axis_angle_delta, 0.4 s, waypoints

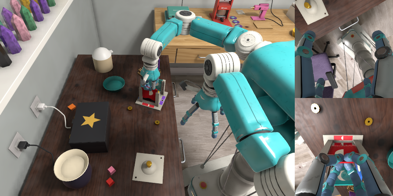R 442 -364 123, 2 -1 -100, 14 -99 1, 3, tips 0 -9 122, 9 0 122, 0 8 122, -8 0 122. L 350 -61 244, 0 0 -100, 0 -100 0, 126, tips 0 73 123, 73 0 123, 0 -73 123, -73 0 123. Camera 650 272 775, -20 -65 -73, -96 29 1

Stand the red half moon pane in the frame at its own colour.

right position: 0.0 -0.1 -1.9; rotation: -0.06 -0.97 -0.23 0.2; gripper: 0.0; thumb: 0.0 1.0 -0.6; index: -1.7 0.0 -1.1; middle: -0.1 -1.8 -1.2; ring: 1.7 0.0 -1.1
left position: 0.0 0.0 0.0
